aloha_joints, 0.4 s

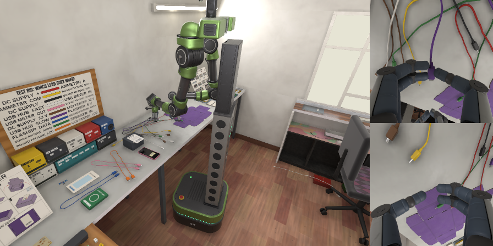R joints -20 -17 107 16 -108 51, 327 -137 890, 23 -18 -96, 86 -43 28, 18, tips 0 -18 128, 12 17 130, -12 17 130. L joints -31 11 77 30 -62 130, 473 -79 892, -5 2 -100, 27 -96 -3, 8, tips 0 13 127, 12 -12 130, -12 -12 130. Torso joints 787. Base. Camera -265 1282 1757, 28 -82 -50, -94 -34 2
[-0.550, 0.190, 1.345, 0.527, -1.090, 2.269, 0.06, 0.000, 0.013, 0.127, 0.012, -0.012, 0.130, -0.012, -0.012, 0.130, -0.353, -0.292, 1.874, 0.278, -1.889, 0.888, 0.14, 0.000, -0.018, 0.128, 0.012, 0.017, 0.130, -0.012, 0.017, 0.130, 0.787, 0.000, 0.000, 0.000]

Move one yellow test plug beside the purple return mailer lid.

[-0.333, 0.231, 1.405, 0.648, -1.647, 1.686, 0.00, 0.000, 0.007, 0.125, 0.012, -0.007, 0.128, -0.012, -0.006, 0.128, -0.300, -0.222, 1.723, 0.559, -1.642, 1.385, 0.16, 0.000, -0.019, 0.130, 0.012, 0.018, 0.131, -0.012, 0.019, 0.130, 0.787, 0.000, 0.000, 0.000]
